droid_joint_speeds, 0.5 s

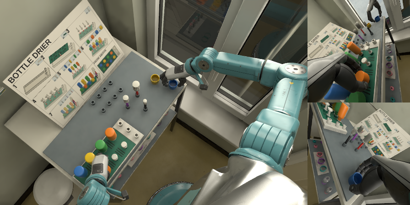R joints -16 65 1 98 82 -37 -30, 390 -450 26, 0 0 -100, 90 43 0, 39, tips 15 20 125, 21 74 125, 4 75 125. L joints 70 25 -97 108 33 -54 48, 418 -13 63, 2 2 -100, -65 76 0, 33, tips 16 -20 125, 21 -68 126, 4 -68 126. Torso joints 317. Base. Camera 216 -3 1035, 18 -31 -93, -85 -53 1

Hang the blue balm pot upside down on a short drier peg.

[0.00, 0.00, 0.00, 0.00, 0.00, 0.00, 0.00, 0.81, -0.001, 0.012, -0.002, 0.000, -0.009, -0.002, 0.000, -0.008, -0.002, 0.00, 0.00, 0.00, 0.00, 0.00, 0.00, 0.00, 0.46, -0.001, 0.019, 0.000, 0.000, -0.025, 0.000, 0.000, -0.025, 0.000, 0.000, 0.000, 0.000, 0.000]
